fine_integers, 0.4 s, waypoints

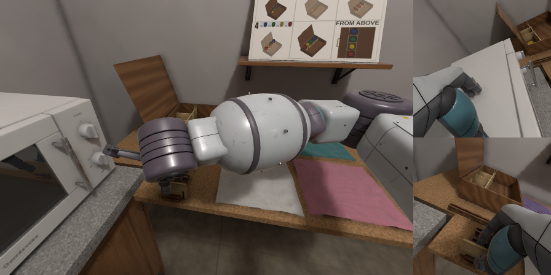R 600 19 962, 8 19 -98, 92 -38 0, 17, tips 21 39 153, 30 76 155, 6 76 154. L 495 428 1213, 0 0 -100, -100 0 0, 119, tips 21 14 152, 30 -130 154, 6 -130 154. Base. Head -12 31. Camera 247 -18 1327, 84 -17 -52, -20 -98 0
59980,1876,96188,-25047,-16761,-2715,1665,2112,3932,15311,3029,7642,15488,586,7633,15435,49478,42782,121308,22215,-22214,2,11900,2137,1352,15194,2994,-12958,15361,578,-13009,15449,0,0,0,-2023,5492

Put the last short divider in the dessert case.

59984,1874,96182,-25043,-16764,-2709,436,2112,4432,15311,3030,6790,15503,587,6941,15444,49483,42775,121299,22214,-22214,0,11900,2137,1352,15194,2994,-12958,15361,578,-13009,15449,56,47,-1,-1920,5625
